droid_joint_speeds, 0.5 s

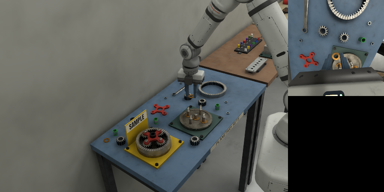R joints 21 31 115 0 35 67, 505 -170 87, 0 0 -100, -100 -4 0, 26. Torso joints 538. Base. Camera 143 881 814, 42 -73 -54, -89 -44 -11

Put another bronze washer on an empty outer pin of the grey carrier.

[-0.44, -0.25, 0.36, -0.02, -0.11, 1.04, 0.85, 0.000, 0.000, 0.000, 0.000]
